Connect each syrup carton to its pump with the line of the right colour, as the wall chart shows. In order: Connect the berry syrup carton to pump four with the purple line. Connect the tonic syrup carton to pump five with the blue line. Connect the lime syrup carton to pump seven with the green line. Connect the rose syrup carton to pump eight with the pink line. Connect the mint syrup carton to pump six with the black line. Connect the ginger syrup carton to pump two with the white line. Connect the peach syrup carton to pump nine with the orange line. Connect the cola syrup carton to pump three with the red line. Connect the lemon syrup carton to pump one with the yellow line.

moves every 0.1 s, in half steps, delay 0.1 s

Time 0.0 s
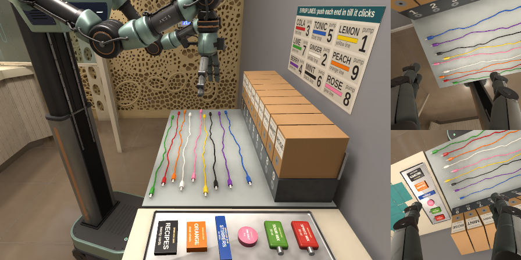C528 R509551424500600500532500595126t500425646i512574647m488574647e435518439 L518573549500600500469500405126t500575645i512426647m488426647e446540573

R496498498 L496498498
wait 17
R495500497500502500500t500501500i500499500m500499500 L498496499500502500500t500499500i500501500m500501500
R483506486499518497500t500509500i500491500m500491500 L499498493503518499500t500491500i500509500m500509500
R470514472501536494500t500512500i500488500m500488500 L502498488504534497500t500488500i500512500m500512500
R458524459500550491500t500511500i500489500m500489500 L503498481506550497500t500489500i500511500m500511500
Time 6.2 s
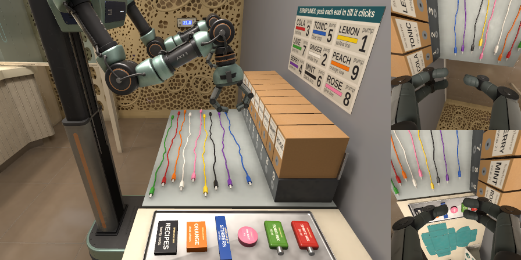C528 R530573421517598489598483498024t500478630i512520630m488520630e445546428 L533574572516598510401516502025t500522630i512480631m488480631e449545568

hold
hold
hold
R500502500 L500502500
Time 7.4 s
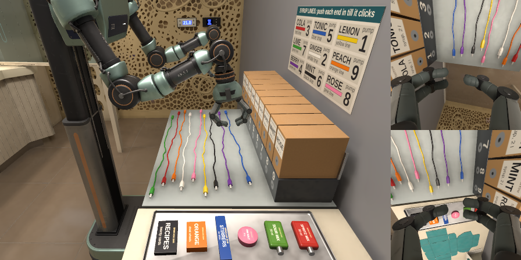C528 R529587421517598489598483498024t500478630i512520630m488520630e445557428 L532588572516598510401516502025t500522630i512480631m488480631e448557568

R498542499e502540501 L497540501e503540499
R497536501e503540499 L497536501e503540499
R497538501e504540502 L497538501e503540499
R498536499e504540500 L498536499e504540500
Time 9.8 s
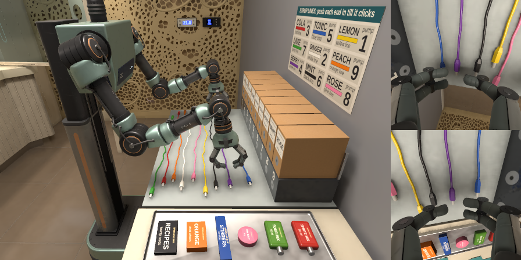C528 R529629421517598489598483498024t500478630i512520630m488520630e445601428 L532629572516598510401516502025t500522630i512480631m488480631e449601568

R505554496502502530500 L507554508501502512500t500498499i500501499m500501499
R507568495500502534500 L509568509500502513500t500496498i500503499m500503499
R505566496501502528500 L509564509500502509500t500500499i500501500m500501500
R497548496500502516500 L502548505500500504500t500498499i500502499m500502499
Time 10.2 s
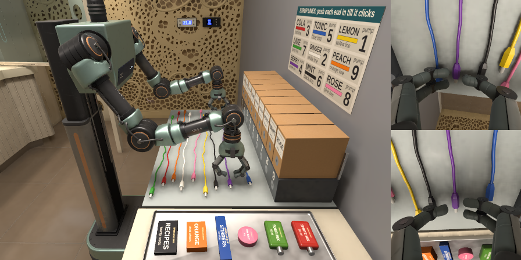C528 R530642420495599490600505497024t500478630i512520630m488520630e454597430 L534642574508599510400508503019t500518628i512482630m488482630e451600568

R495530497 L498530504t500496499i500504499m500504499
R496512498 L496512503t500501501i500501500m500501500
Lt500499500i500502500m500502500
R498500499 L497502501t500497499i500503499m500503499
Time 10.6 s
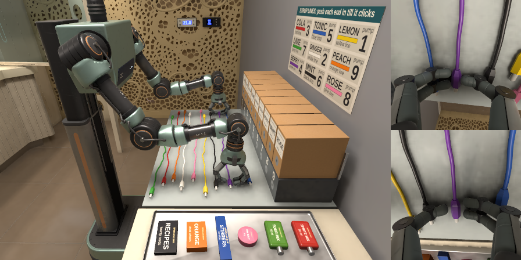C528 R529646419492599490600507496024t500478630i512520630m488520630e455596430 L534646575508599510400507503016t500517628i512484630m488484629e451600568

Rt500506500i500496500m500496500 Li500503499m500503499
Rt500507500i500495500m500495500 Lt500496498i500503499m500504499
Ri500495500m500495500 Lt500497499i500503499m500504500
Rt500504500i500495500m500495500 Lt500497499
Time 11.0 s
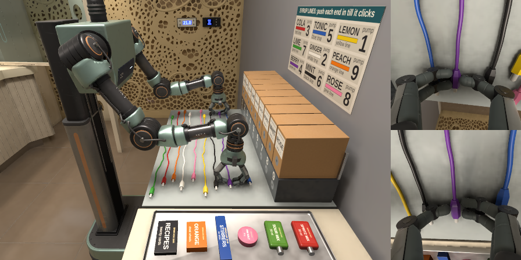C528 R529646419492599490600507496014t500484630i512516630m488516630e455596430 L534646575508599510400508503011t500514627i512486629m488486629e451600568

Ri500495500m500495500 Li500504499
R499498502t500497500i500498500m500500499 Lt500496499m500504499
Rt500500498i500499499m500499499
Rt500503497i500498498m500497498 Li500505498m500505499
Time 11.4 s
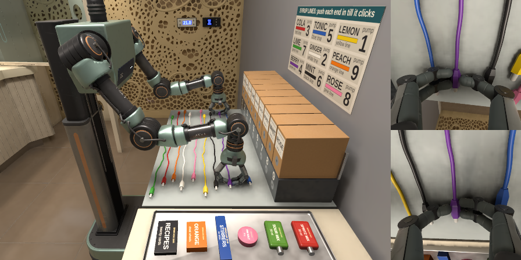C528 R529646419492599490600507496013t500483630i512513631m488514630e455596430 L534646575508599510400508503010t500514627i512487630m488486629e451600568

Rt500506496i500496497m500496498
Rt500505498m500496498 Lm500505498
Rt500502500i500497500m500498500
R499492502t500503499m500497499 L497498501
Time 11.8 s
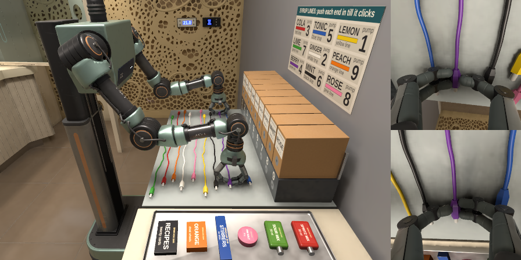C528 R529646419493599490600507496010t500485629i512512629m488513630e455596430 L534646575508599510400508503010t500514628i512487630m488486630e451600568

R500484500i500497500 L497490501
R498474499500500496500t500503499m500497499 L497478501
R496468498499500493500 L497468501t500496499m500503499
R496466500499500488500t500504498i500496498m500496498 L497464501m500501501
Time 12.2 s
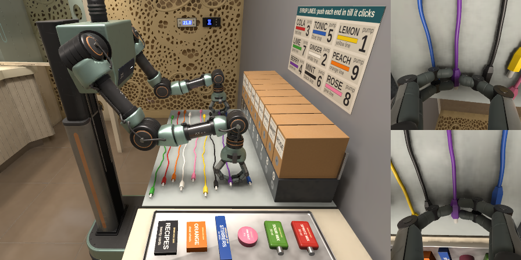C528 R530642419495599490600504496009t500485629i512512631m488512630e454597429 L534642575507599510400507503008t500513628i512487630m488490628e451600568

R496468500499500488500t500505498m500495498 L498466499m500500501
R496480500500500491500t500506498i500495498 L498478499i500505498
R498492499t500506497 Lm500501500
Ri500495497m500494497
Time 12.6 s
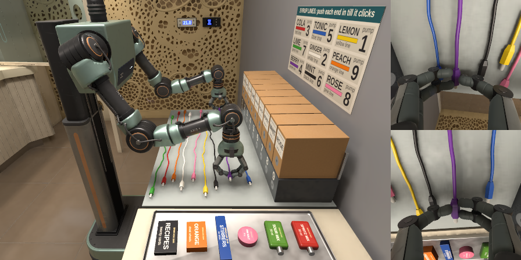C528 R529638419502599490600498496009t500486630i512512631m488512630e451598429 L534638575508599510400507503007t500513629i512487630m488490629e452599568

Rt500506497i500494497
hold
Lt500496498i500506497
L497496501
L496496500
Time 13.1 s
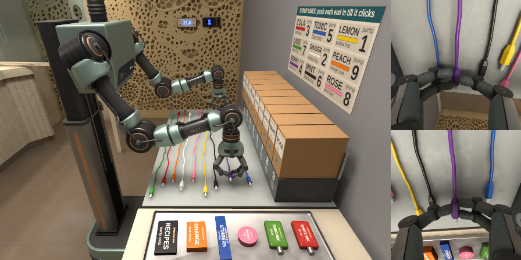C528 R530638419501599490600498496009t500486630i512511631m488512630e451598429 L534638575507599510400507503007t500513629i512487631m488490629e452599568

hold
hold
hold
L497506501
L497516501
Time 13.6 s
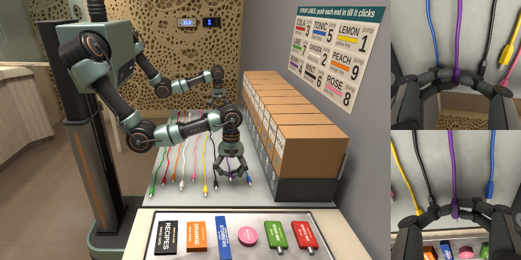C528 R530638419501599490600498496009t500486630i512511631m488512630e451598429 L534638575507599510400507503007t500513629i512487631m488490629e452599568

L498526499t500495498m500500501
L500530500
L497528501
L497522501t500497498i500505497
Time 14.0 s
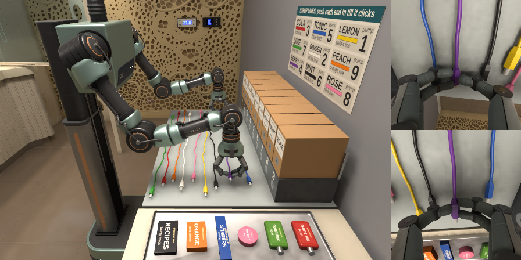C528 R530638419501599490600498496009t500486630i512511631m488512630e451598429 L534643575507599510400507503007t500513629i512487631m488490630e451600568

Lt500499499i500502499
L497510501t500501500i500499500m500499501
L497510501t500502500i500498500m500498501
Lt500504500i500496500m500496501
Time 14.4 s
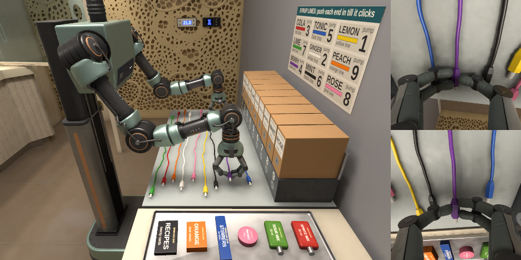C528 R529638419502599490600498496009t500486630i512511631m488512630e451598429 L534645575508599511400508503008t500513629i512487631m488490628e451600568

Lt500505500i500495500m500496501
Lt500507500i500494500m500492501
Lt500505500m500491501
Lm500493501
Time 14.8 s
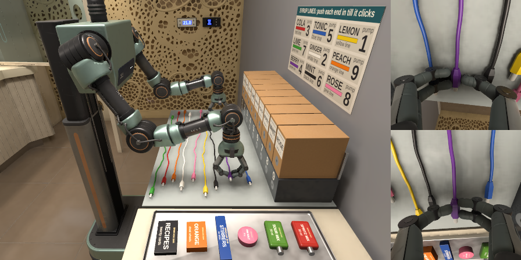C528 R529638419501599490600498496009t500486630i512511631m488512630e451598429 L534646575507599510400507503020t500520629i512481631m488483630e450600568

Lm500497501
L497496501
L497482501m500501500
L498468499
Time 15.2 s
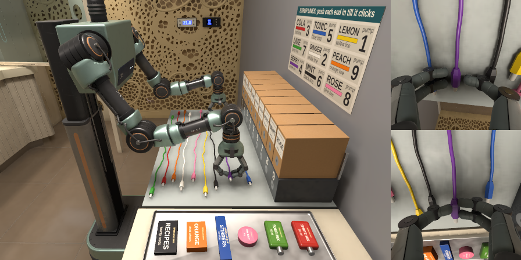C528 R530638419501599490600498496009t500486630i512511631m488512630e451598429 L534646575507599510400507503026t500522629i512480631m488479631e450600568

L500454500
L498448499
L498450499
L498460499
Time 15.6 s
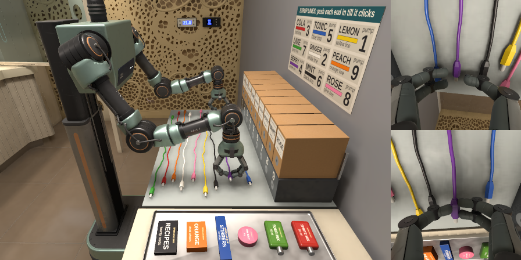C528 R529638419501599490600498496009t500486630i512511631m488512630e451598429 L534638575508599510400507503025t500522629i512480631m488479631e452599569

L497476501
hold
hold
L500498500
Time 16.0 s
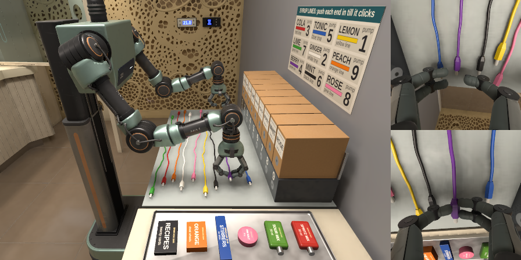C528 R530638419501599490600498496009t500486630i512511631m488512630e451598429 L534632575508599510400507503025t500522629i512480631m488479631e453598569

hold
L498498499
hold
hold
L496520498500500496500t500499500i500501500m500501500
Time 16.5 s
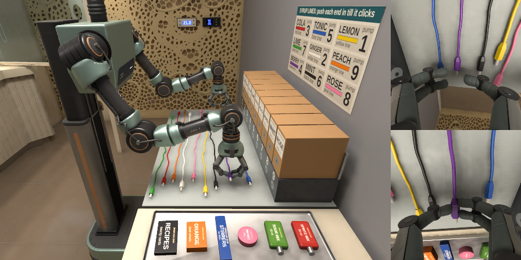C528 R530638419501599490600498496009t500486630i512511631m488512630e451598429 L534632575507599510400507503025t500522629i512480631m488479631e453598569

L496544495500500491500t500497499i500503499m500502499
L496556495500500491500t500499500i500501500m500501500
L499552497500500491500t500497499i500503499m500502499
L500540500t500499501i500501500m500501500
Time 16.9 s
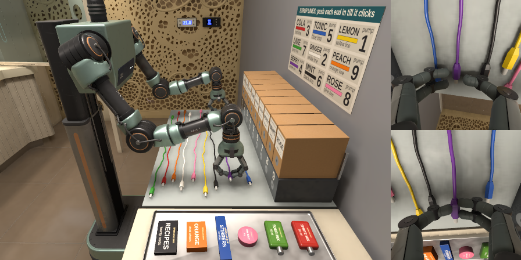C528 R529638419501599490600498496009t500486630i512511631m488512630e451598429 L534641574512599510401512503022t500520629i512481630m488481630e449601568

L499526502t500499500i500502500m500501500
L502512501t500501501i500500501m500499501
Lt500500501m500500501
Lt500500501i500499500
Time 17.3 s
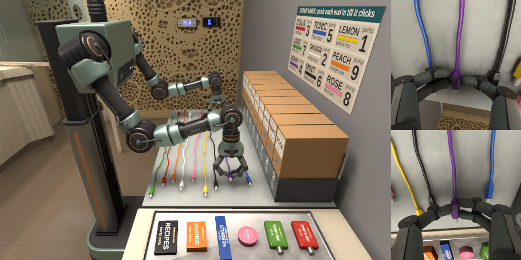C528 R529638419501599490600498496009t500486630i512511631m488512630e451598429 L534647574514598510401514503020t500519629i512482631m488481630e447602568

Lt500497501i500505500m500504500
Lt500495501m500505500
Lt500496500i500505500m500505500
Lt500497500i500505500m500505500
Lt500502500i500501500m500501500
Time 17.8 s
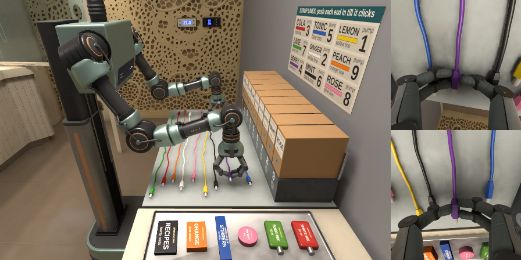C528 R529638419501599490600498496009t500486630i512511631m488512630e451598429 L534647574514598510401514503012t500515630i512486631m488485631e447602568

Lt500499498i500502498m500502498
Lt500496497i500504497m500503497
Lt500494497i500505497m500504498
hold
Li500505498m500504499
L497496501t500495498
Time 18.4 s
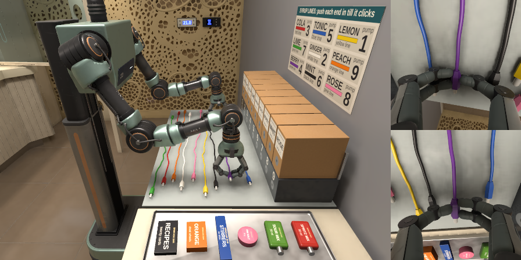C528 R529638419501599490600498496009t500486630i512511631m488512630e451598429 L534647574514598510401514503010t500515629i512488630m488487630e447602568

L497492501m500505498
L497484501t500494497i500506498
L500474500
L500468500
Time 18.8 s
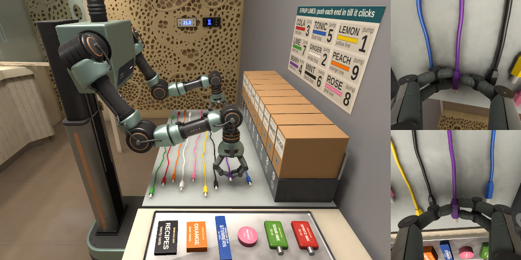C528 R529638419501599490600498496009t500486630i512511631m488512630e451598429 L534644574514598510401514503010t500515629i512488631m488487630e448601568

L498466499
L497468501
L497478501
hold
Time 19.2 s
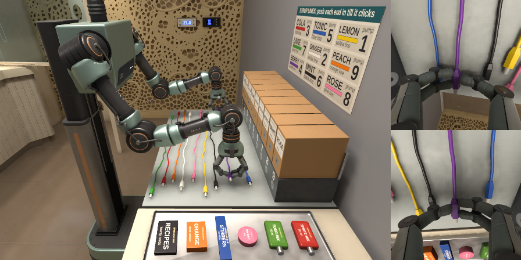C528 R529638419501599490600498496009t500486630i512511631m488512630e451598429 L534638574514598510401514503009t500514629i512488631m488488630e449601569

L498498499
hold
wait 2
R496466498499500488500t500511494i500491495m500490494 L496466498494500494500t500490495i500510495m500509496
R496434495500498475500t500517488i500486491m500485490 L497434496485500490500t500483490i500515491m500514493
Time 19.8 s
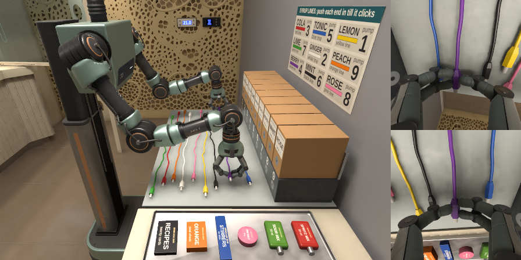C528 R530637419502599490600497496009t500486630i512511631m488512630e450599428 L534638574514599510401514503009t500514629i512488631m488488630e449601570

R496410495498494465500t500520486i500484490m500483489 L495408493480504487500t500481488i500517489m500516491
R496406500499490463500m500482489 L497404485479512484500t500481487i500518488m500517490
R502418513499476468500i500483490 L504414468482526483500t500481487
R510438524497462476500 L509436450485540485500
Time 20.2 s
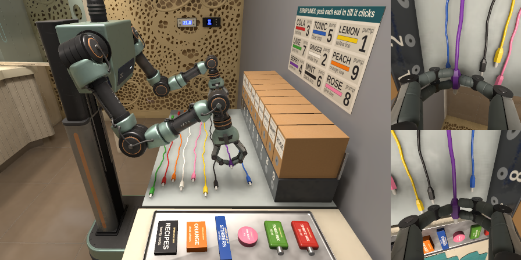C528 R530621419524596489597476500008t500486630i512511631m488512630e445601425 L534621572523597498403523504008t500513629i512488631m488488631e449599577

R516462534494448486500 L514460432491552486500
R520476543490438493500 L516476420496562486500
R520482547489432494500 L517482414497568485500
R522482548490430497500 L517482414495568484500
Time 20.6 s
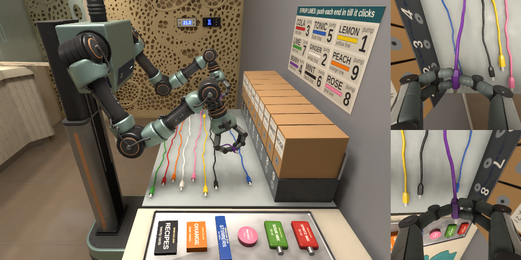C528 R533612426538592497587465535008t500486630i512511631m488512630e444601426 L537612558529594481413534536008t500513629i512488631m488488631e452598573

R520484547490432497500 L516484415495566484500
R522482548489432494500 L519482415498568483500
R520484547489432494500 L519484415498568483500
R520484547490432497500 L519484415497566485500
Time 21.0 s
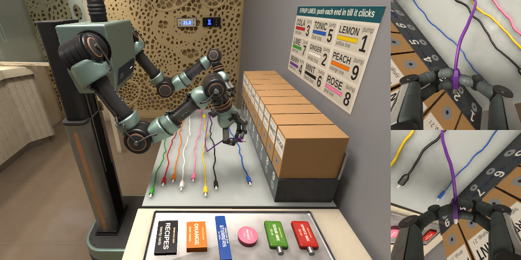C528 R539608438539591512552468579008t500486630i512511631m488512630e451599432 L542608537525589463452545575008t500513629i512488631m488488631e459596559

R520484547490434497500 L517488418499564486500
R522486544489438499500 L517494423500562487500
R524498536485452508500 L517520439505550491500
R525508525480466516500 L516548457508536498500
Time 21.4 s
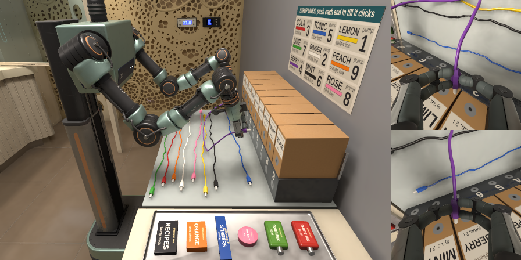C528 R543606446533592521514473595008t500486630i512511631m488512630e457595436 L545606521515587453490548587008t500513629i512488631m488488631e465591551

R527520517475480525500 L514580474514520503500
R527526510471492528500 L515598490521508507500
R520522506476498523500 L515598497526500507500
R512516502482500517500 L515586497529500504500
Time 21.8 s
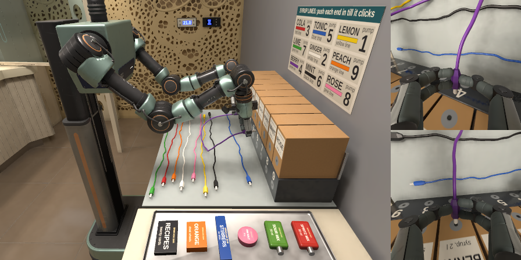C528 R550611450512599507500493600008t500486630i512511631m488512630e470583446 L549625515504593463505537593008t500513629i512488631m488488631e469586543

R505508498488500509500 L514564496530500500500
R501502498 L510540499526498498500
L505522498516498500500
R497498501
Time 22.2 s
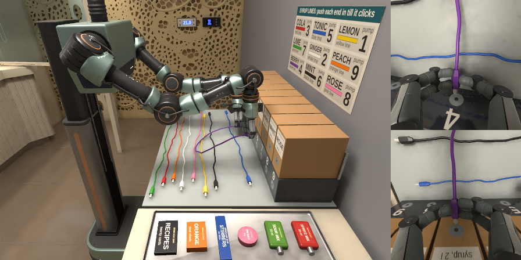C528 R551613450505600500500500600008t500486630i512511631m488512630e472580447 L552638514503598481505519598008t500513629i512488631m488488631e471582538

L499498502501500498500
hold
hold
hold
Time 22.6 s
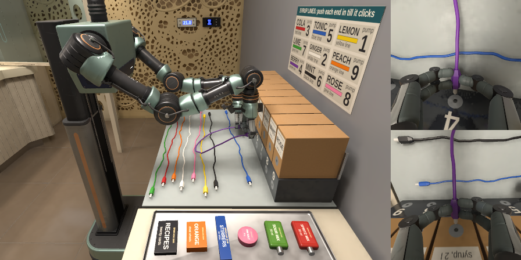C528 R551613450506600500500500600008t500486630i512511631m488512630e472580447 L552638515504598482505518598008t500513629i512488631m488488631e471582538

hold
R509498500500500504500 L509498500
R520498501501500507500 L520498501501500503500
R522498501 L521496502
R518498501499500502500 L517498502
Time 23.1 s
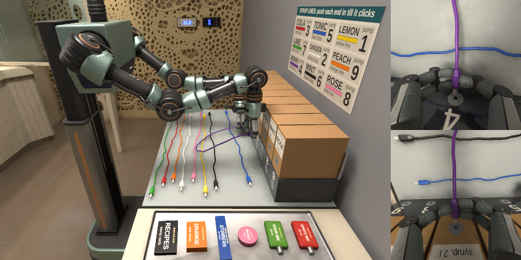C528 R555613450502600500500500600008t500486630i512511631m488512630e476575446 L556639515502598483504517598008t500513629i512488631m488488631e476577539

R513498500 L513498500499500497500
R511496501 L511496501498498495500
R509496500501500498500 L508496502499498493500i500519487
R509496500 L506498501499498493500
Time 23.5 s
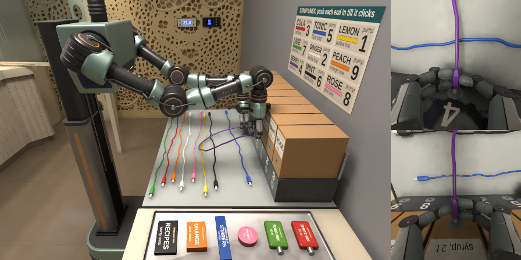C528 R558613450502600500500500600008t500486630i512511631m488511630e479572446 L559639515505598482504518598008t500513629i512488631m488488631e477575539

R504498500499500497500 L504498500
R503496499499500497500 L502496501
hold
hold
R507496499500500496500 L508494502500500496500
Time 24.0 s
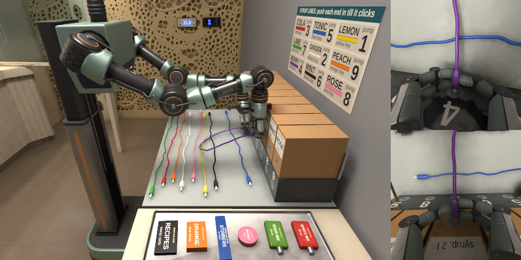C528 R558613450503600500500500600008t500486630i512511631m488511630e479571446 L559639515507598482504518598008t500513629i512489631m488488631e477576539

R513496500499500493500 L513494500501500494500
R516496500 L518494501501500494500
R518494501500500496500 L520494501
R523496499 L524494502
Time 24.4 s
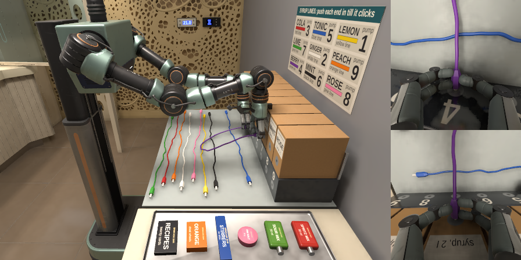C528 R560613450505600500500500600008t500486630i512511631m488511630e479571446 L561639514509598483504517598008t500513629i512489631m488488631e478575539

R525496500 L527494501
R523496499 L527494501t500481486i500518489
R521496500
Rt500520485i500484489m500484490 L526494503
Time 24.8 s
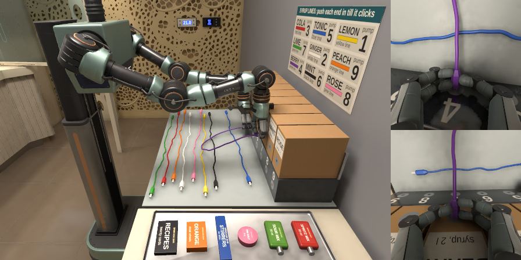C528 R561613450505600500500500600008t500486630i512511631m488511631e481568445 L561639514508598483504517598008t500513629i512489631m488488631e480570540

R518496501 L524494502
R509496500 L513494500
R498496499 L499494502
R493496501500500500500 L493494501
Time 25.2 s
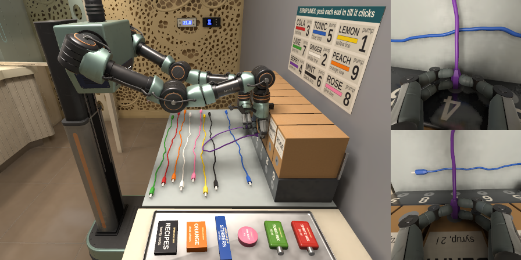C528 R561613450506600500500500600008t500486630i512511631m488511631e480570446 L562639514509598482504517598008t500513629i512489631m488488631e479573540

R491496500 L490494501
R491496500 L490494501500500500500
hold
hold
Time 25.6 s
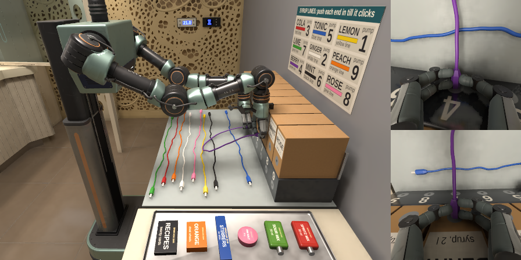C528 R561613450506600500500500600008t500486630i512511631m488511631e479572446 L562639515510598482504517598008t500513629i512489631m488488631e478575539

hold
hold
R497496501t500516489i500487492m500487492 L495496502t500485490i500514492m500514492
R500496500t500506497i500495498m500495498 L497496501t500495497i500505498m500505498
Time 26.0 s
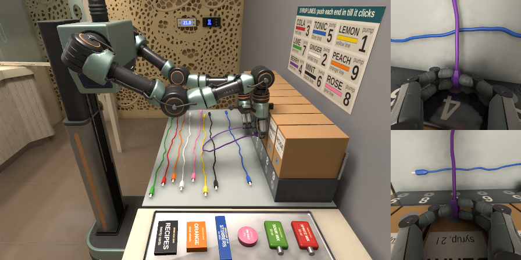C528 R561613450506600500500500600008t500486630i512511631m488511631e479572446 L562639515510598482504517598008t500513630i512489631m488488632e477575539

Rt500499500i500501500m500501500 Lt500501500i500499500m500499500
R500494500t500498500i500502500m500502500 L496494503t500502500i500498500m500498500
R500494500t500496500i500504500m500504500 L496494503t500503500i500496500m500496500
R497490501t500495500i500505500m500505500 L495490502498500499500t500505500i500495500m500495500
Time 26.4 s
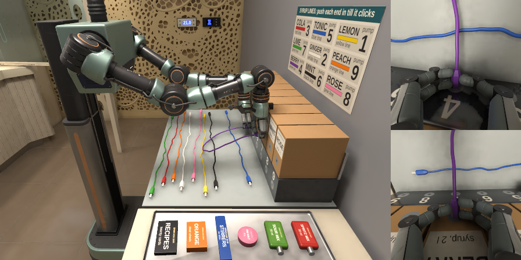C528 R561613450506600500500500600010t500485630i512512631m488512631e479571446 L562638515510598482504517598010t500514630i512488632m488487632e478574539

R488482501501500498500t500494500i500508500m500507500 L489478503494500499500t500507499i500492499m500493499
R479474500501500494500t500496499i500506499 L481464506487500500500t500505500i500494499m500495499
R468474501505502487500 L474448506484500500500
R456476501507504479500 L469436504482500499500
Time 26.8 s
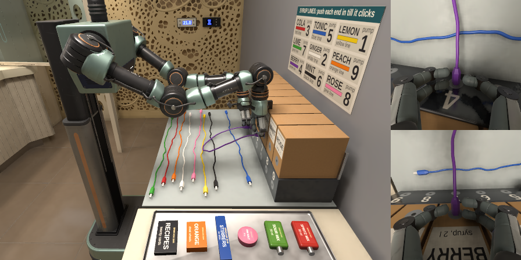C528 R559609450510600501501499600023t500479630i512519631m488519631e476576446 L560633515510597476504524597024t500521629i512480631m488480631e474580541

R452482497510510473500 L464424503481498501500
R454492489511524472500 L460412506480494503500
R461500479512540477500 L462412516480486503500
R476504473513556489500 L467432532484472505500
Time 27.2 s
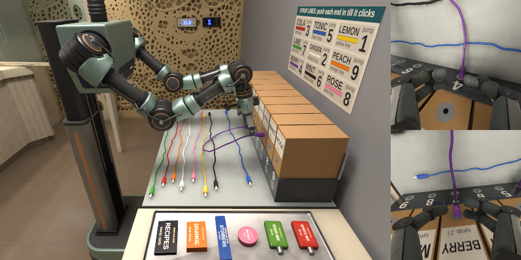C528 R551606449527596505509492599025t500478629i512520631m488520631e465588446 L554618516510593465502535594025t500522630i512479631m488480631e471584543

R491506470513566498500 L475460550491454509500
R497508471512568502500 L484486564496440512500
R496510469514570503500 L490500574500432513500
R495510468514570503500 L490504578500428513500
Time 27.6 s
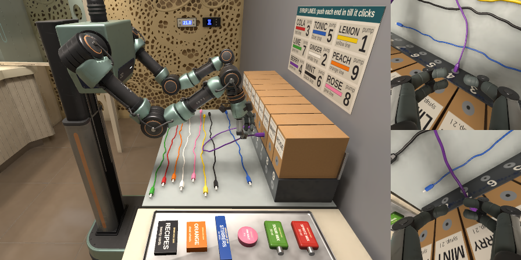C528 R548608442532595499556482581025t500478629i512520631m488520631e460593443 L548609528519591463466541585025t500522630i512479631m488480631e465591552

R495508468512570502500 L488504577501428512500
R495508468512570502500 L488504577501428512500
R496510469512568502500 L491504577500428513500
R497516467512564504500 L492504575500428513500
